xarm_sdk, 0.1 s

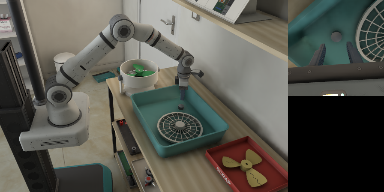R 687 82 95, 3 -1 -100, -28 -96 0, 48. Base. Camera 293 -967 866, 14 80 -58, 99 -16 2
arm.set_servo_cartesian([687.1, 82.4, 95.0, -180.0, -2.1, -16.3])
arm.set_gripper_position(370)
base.move(0.0, 0.0, 0.0)

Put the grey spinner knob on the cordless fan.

arm.set_servo_cartesian([688.0, 80.1, 69.6, -180.0, -0.8, -16.3])
base.move(0.2, 0.0, 0.0)
